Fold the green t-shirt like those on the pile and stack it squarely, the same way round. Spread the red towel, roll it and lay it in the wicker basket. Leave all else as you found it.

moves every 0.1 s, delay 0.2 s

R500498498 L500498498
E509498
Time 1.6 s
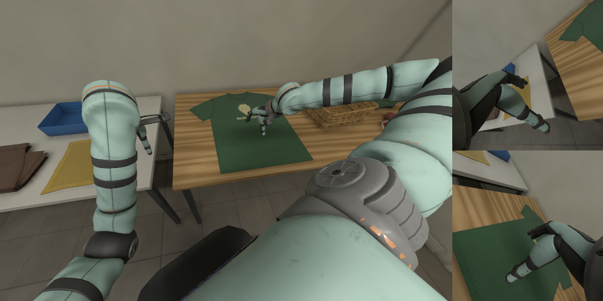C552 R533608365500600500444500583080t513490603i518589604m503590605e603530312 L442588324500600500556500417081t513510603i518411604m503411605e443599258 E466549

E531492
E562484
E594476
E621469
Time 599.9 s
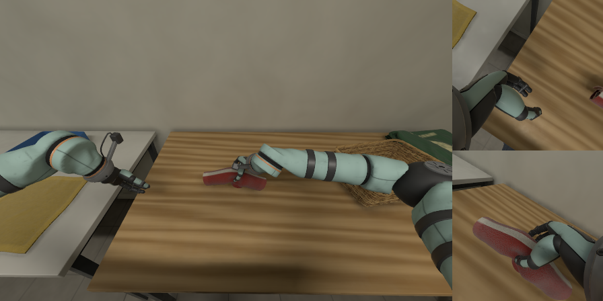C540 R509610343463593496495503600031t513519604i517581606m503547607e596561293 L438599321577564500560428466035t513485604i517437605m503437605e372554254 E500530

R506479500500500499500
R506479500501499499500
R507479500501499499500
R507479501
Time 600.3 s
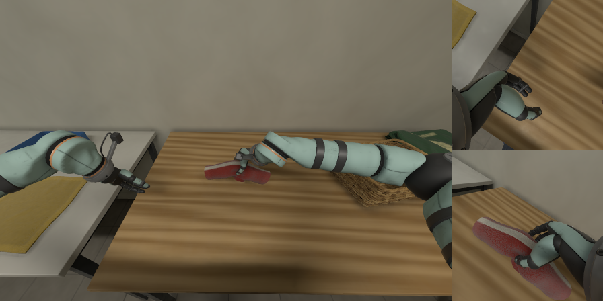C540 R512601344465593496494502600031t513520604i517581606m503547607e597555292 L438599321577564500560428466035t513485604i517437605m503437605e372554254 E500530

R508480501
R509480501501499499500
R511481500
R512481500
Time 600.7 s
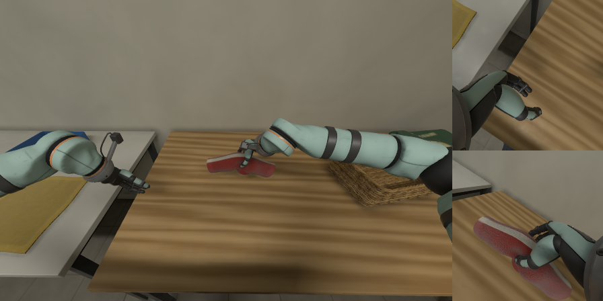C540 R515593345466594497493501600031t513520604i517581606m503547607e599550291 L438599321577564500560428466035t513485604i517437605m503437605e372554254 E500530

R512482501500499500500
R512482501
R512482501501499500500
R512483501
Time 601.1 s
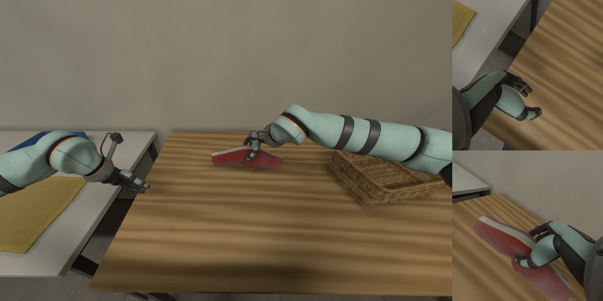C540 R520585345466594497492501600031t513520604i517581606m503547607e602545288 L438599321577564500560428466035t513485604i517437605m503437605e372554254 E500530

R512485501
R511487500500500499500
R508490500
R504493500
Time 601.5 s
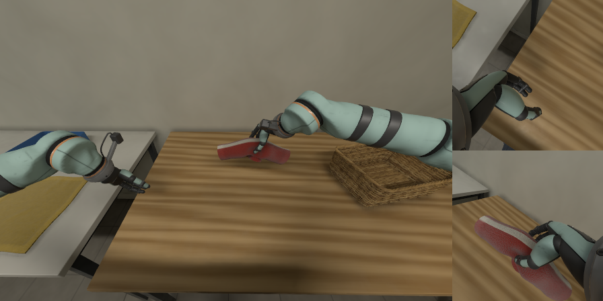C540 R525579346467594497491500600031t513520604i517581606m503547607e605542286 L438599321577564500560428466035t513485604i517437605m503437605e372554254 E500530

R502496499
hold
hold
hold
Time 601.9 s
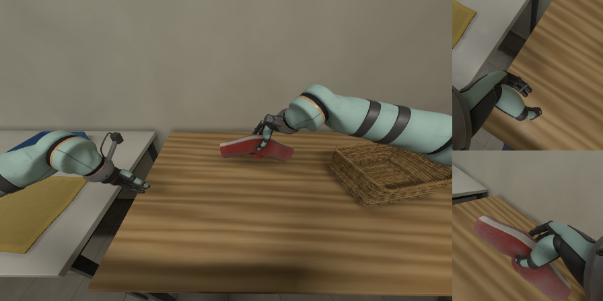C540 R526577347467594497491500600031t513520604i517581606m503547607e606541284 L438599321577564500560428466035t513485604i517437605m503437605e372554254 E500530

hold
hold
hold
hold
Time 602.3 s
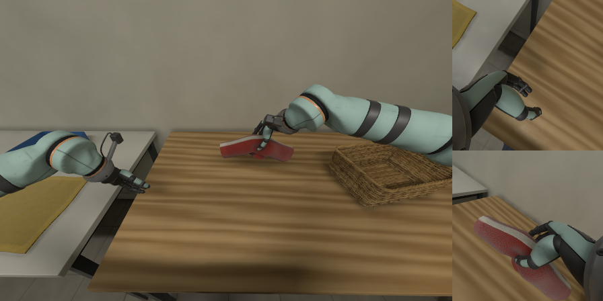C540 R526577346467594497491500600031t513520604i517581606m503547607e606541284 L438599321577564500560428466035t513485604i517437605m503437605e372554254 E500530

hold
hold
hold
hold
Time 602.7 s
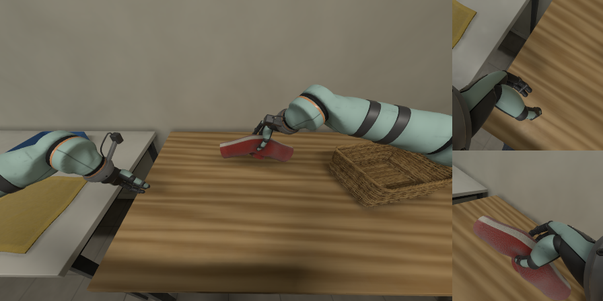C540 R526577346467594497491500600031t513520604i517581606m503547607e606541284 L438599321577564500560428466035t513485604i517437605m503437605e372554254 E500530

hold
hold
hold
hold
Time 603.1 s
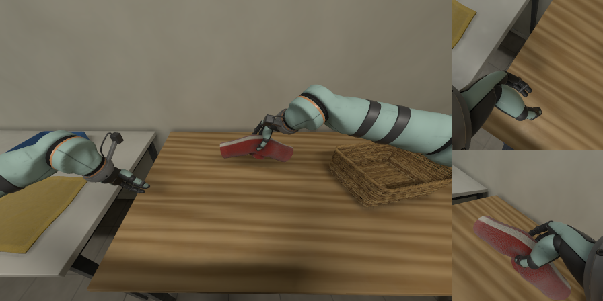C540 R526577346467594497491500600031t513520604i517581606m503547607e606541284 L438599321577564500560428466035t513485604i517437605m503437605e372554254 E500530

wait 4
B500496500
B500489500
B499481500
B499474499
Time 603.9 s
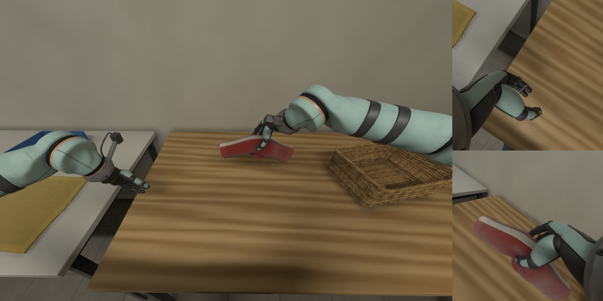C540 R526577346468595497491500600031t513520604i517581606m503547607e607541284 L438599321577564500560428466035t513485604i517437605m503437605e373554254 E500530

B499467499
B499460499
L501498499 B499453499
B499448499
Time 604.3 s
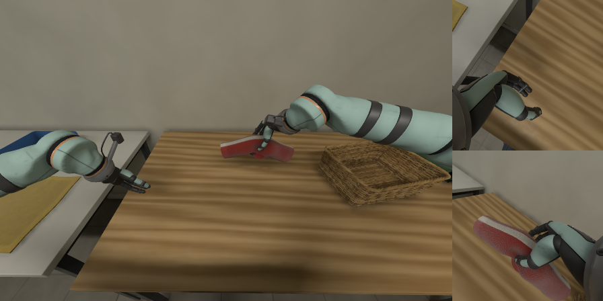C540 R527577346467594497491500600031t513520604i517581606m503547607e605541284 L439599321577564500560428466035t513485604i517437605m503437605e371554254 E500530

B499444499
B498439498
B498435498
B498433498
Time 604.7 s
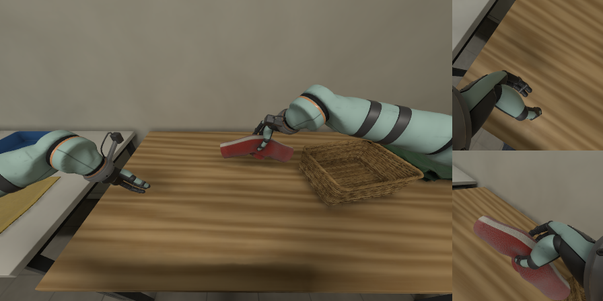C540 R527577346467594497491500600031t513520604i517581606m503547607e604541284 L438599321577564500560428466035t513485604i517437605m503437605e369554254 E500530

B498431498
B498431499
B498431499
B498431498
